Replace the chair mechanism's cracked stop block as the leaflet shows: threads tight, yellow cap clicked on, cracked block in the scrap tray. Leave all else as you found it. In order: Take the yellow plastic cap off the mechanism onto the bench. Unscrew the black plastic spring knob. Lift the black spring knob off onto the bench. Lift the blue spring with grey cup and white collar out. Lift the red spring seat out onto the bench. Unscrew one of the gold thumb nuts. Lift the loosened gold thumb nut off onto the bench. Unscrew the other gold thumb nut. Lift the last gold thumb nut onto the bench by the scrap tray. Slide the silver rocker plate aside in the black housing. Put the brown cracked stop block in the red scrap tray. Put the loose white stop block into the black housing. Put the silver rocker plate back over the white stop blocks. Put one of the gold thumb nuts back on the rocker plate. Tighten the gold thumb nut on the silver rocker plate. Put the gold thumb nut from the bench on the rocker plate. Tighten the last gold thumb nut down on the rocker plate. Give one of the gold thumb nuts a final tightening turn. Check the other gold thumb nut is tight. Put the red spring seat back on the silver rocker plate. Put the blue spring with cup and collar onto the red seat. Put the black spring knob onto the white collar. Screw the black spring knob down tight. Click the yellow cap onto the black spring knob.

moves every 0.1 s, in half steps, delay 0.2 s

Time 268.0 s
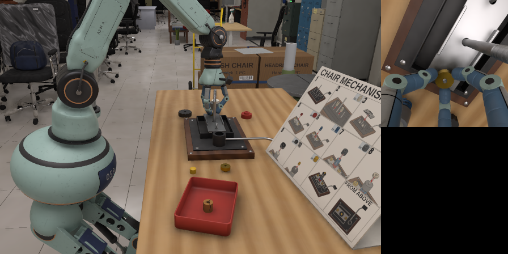C523 R519600520501599488400500493024t500480647i518510647m482511647e455485500

R500502500501554496500t500510495i487492492m514491492
R500500500500592492500t500513493i483490490m517490490
R500500500500608492500t500511494i485492492m515491492
R500500500500612492500t500512494i484491491m516491491
R500498500500614492500
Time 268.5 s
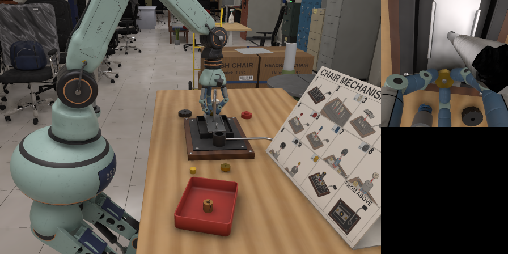C523 R519600520501600491408504540021t500481646i517509646m484510646e455485499

R500498500498612490500
R500498500498614490500t500513494i484492492m515491492
R500498500501612490500
R500498500501612490500
R500498500500612492500
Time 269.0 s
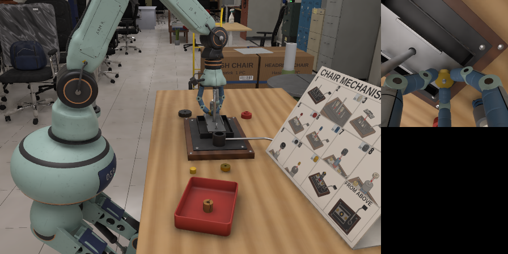C523 R519600520500600491491509599021t500481646i516508646m484509646e455485499

R500498500498612490500
R500498500498612490500
R499498501500614492500
R500498500500612492500
R500498500498612490500i486492493m517490490
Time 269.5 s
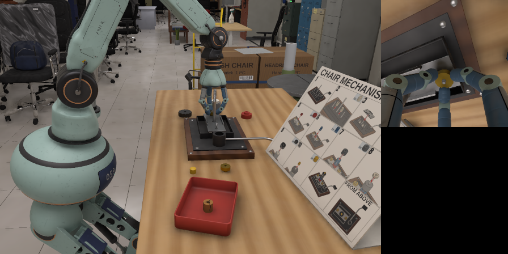C523 R519600520500600491582505557021t500481646i516509646m483509647e455485499

R499498501498612490500
R499498501500612492500
R500498500500612492500
R500498500498614490500
R499498501498612490500
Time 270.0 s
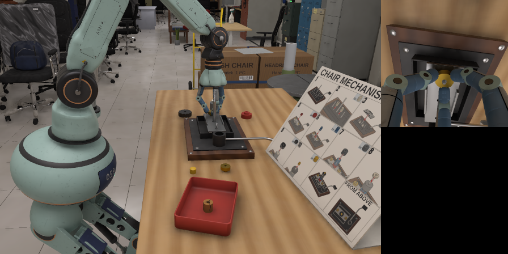C523 R519600520500600492590497457021t500482646i515509646m483509647e455485499

R499498501498612490500
R500498500498614490500
R500498500500612492500
R500498500500612492500
R500498500498614490500i485490492
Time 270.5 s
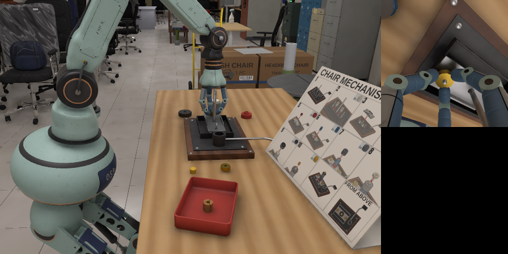C523 R519600520500600491507491401021t500482646i516510646m483510647e455485499

R500498500498604490500
R500498500500566494500
hold
R500498500500504500500
hold
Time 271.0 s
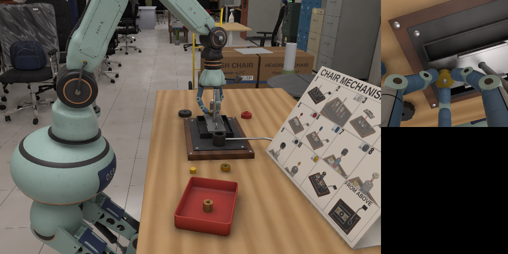C523 R519600520501600492432494427021t500482646i516509647m484510646e455485499

Rt500509496i488493494m513492493
Rt500503499i496497498m504497498
R500498500500498500500t500499500i501501500m499500500
R500498500500496500500t500497500i503502500m497502500
R500496500499498501500t500495500i504502500m496502500
R500484503492500500500t500492500i507504500m493504500
R500470506484502499500t500494500i505503500m495503500
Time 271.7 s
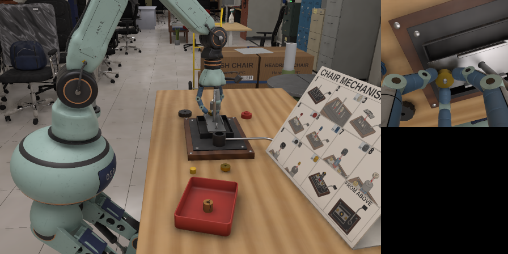C523 R519599520501600492433494426027t500479646i519511647m482511647e455485499

R499458510487502499500
R499446513494498500500m499500500
R500420508501480504500
R501398499504460507500
R502404466503448508500
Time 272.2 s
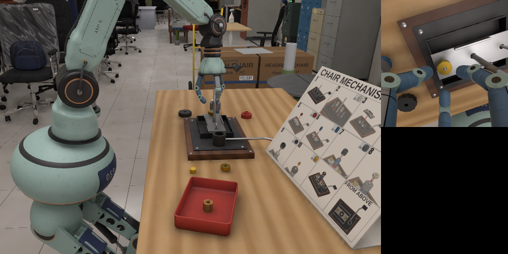C523 R519588522501599484434489426039t500473646i524514647m476514647e452483500

R503422431503440508500
R506450402504436510500
R508472388504430510500
R508492385506426508500
R508506382504424507500
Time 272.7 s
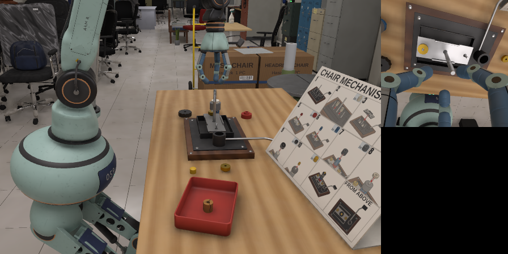C523 R520568506501599488482489402039t500473646i524514647m476514647e440479493

R508520382504422507500
R508528382503420506500
R507538384504420504500
R507546390504424504500
R507556395503428503500
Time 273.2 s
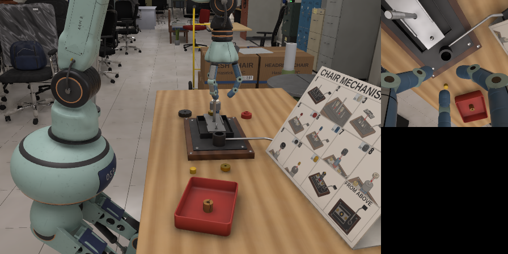C523 R522572475500600494552495414039t500473646i524514647m476514647e440478488

R507566401503430500500
R506578414503434500500
R505586429503442500500
R504582456501454499500
R501570476500468500500
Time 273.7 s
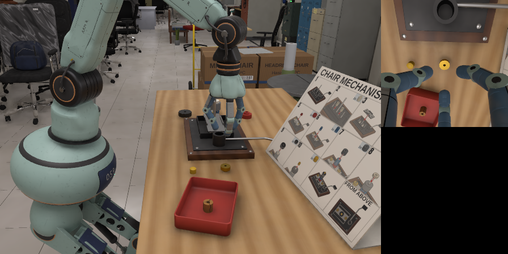C523 R523589448500600499593500463039t500473646i524514647m476514647e452484480

R500546492500482500500
R500528497
R500512500
hold
hold
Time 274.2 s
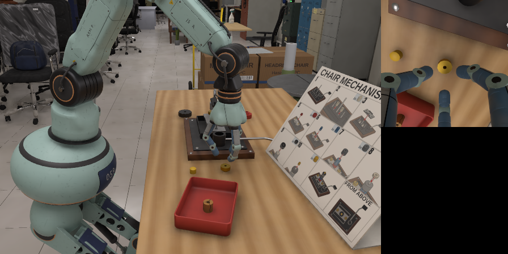C523 R523603443500600500598500483039t500473646i524514647m476514647e460489474

R499522501
R500542503
R500548503
R499540501
R499524501499500499500
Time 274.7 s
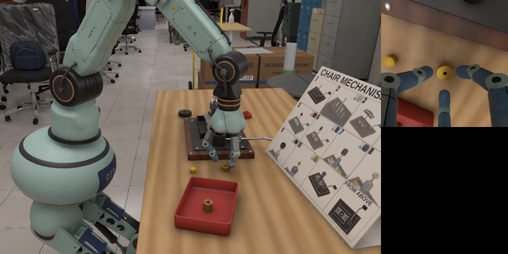C523 R523609444500600500598501482039t500473646i524514647m476514647e462491474

hold
hold
hold
Rt500504501i495497500m505497500
hold
Rt500504501i495497500m505497500
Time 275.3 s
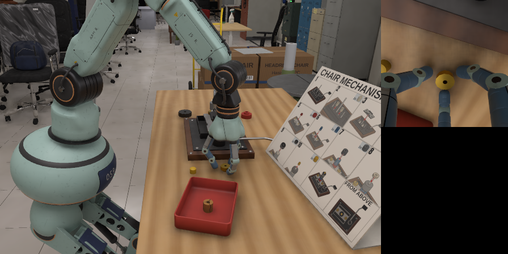C523 R523613444500600500598500482039t500473646i524514647m476514647e465493473

Rt500506500i495497500m505497500
Rt500506500i495497500m505497500
Rt500506500i495497500m505497500
Rt500502499i498499499m502499499
Rt500506497i492495496m508496496
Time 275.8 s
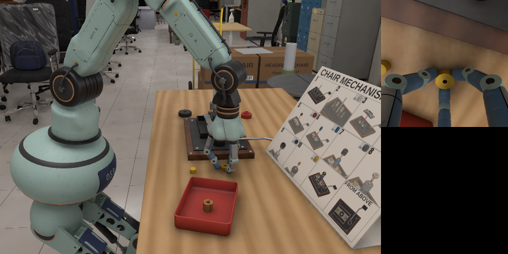C523 R523613444500600500598500482025t500480647i518510647m482510647e465493473

Rt500511494i486492492m514492492
Rt500514493i482490489m518490489
R500492500i482490490m517490491
R500478500m517491491
R500454506500484500500
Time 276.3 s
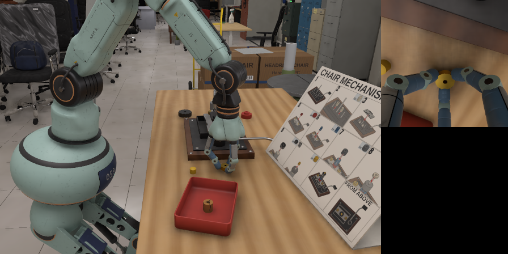C523 R523613444500600500598500482021t500482646i517510647m484509646e465493473

R499424518500456500500m517492491
R498406528500434500500
R499404535500422500500
R499410538500416500500
R498418540501416501500
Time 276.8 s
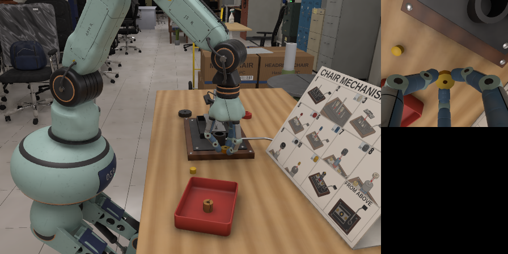C523 R523598447500600500599500511021t500482646i516510647m484509646e457487477

R498424542501416501500
R498428545500416500500
R498432551500414500500
R497438558500414500500
R497456567501414501500
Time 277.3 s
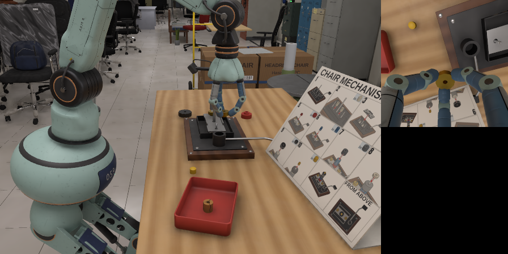C523 R523576459500600499562500578021t500482646i516510647m484509646e445481484

R497480575501416501500
R497514575501416499500
R495548571501414499500
R495574557503418500500
R498592545501424499500
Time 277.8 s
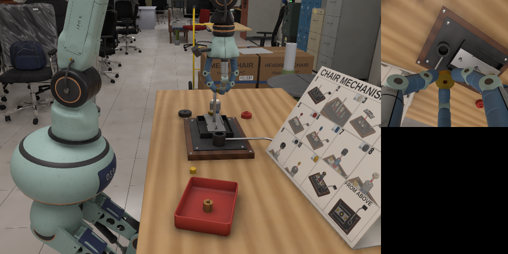C523 R522568477500600499486501599021t500482646i516510647m484509646e439478488

R498588534501444499500
R498568523500472500500
R499544513
R499530504
R499520501m517493491
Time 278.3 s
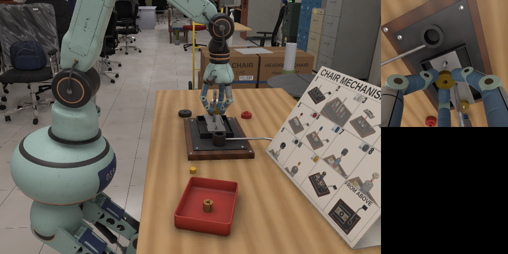C523 R521589489500600500434500575021t500482646i516510647m484509646e447481489

hold
hold
hold
R500500497
R501504496
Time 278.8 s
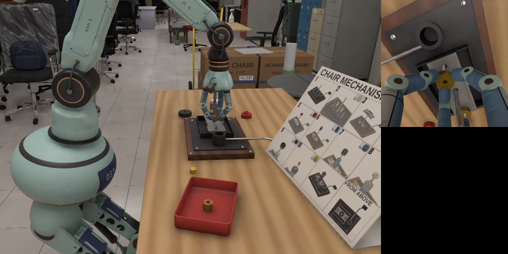C523 R521593489500600500434500576021t500482646i517510647m484509646e449482489

R501508496
R500510497
R500510500
R500510500
R500510500
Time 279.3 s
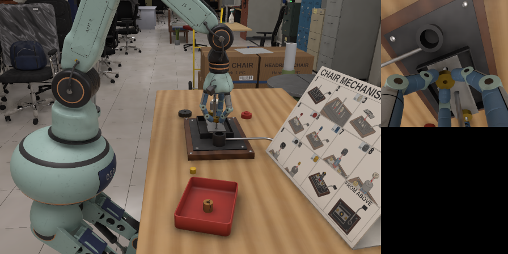C523 R521595489500600500435500576021t500482646i517510647m484509646e450482489

R500512500
R500512500
R500510500
R499510499
R499510499
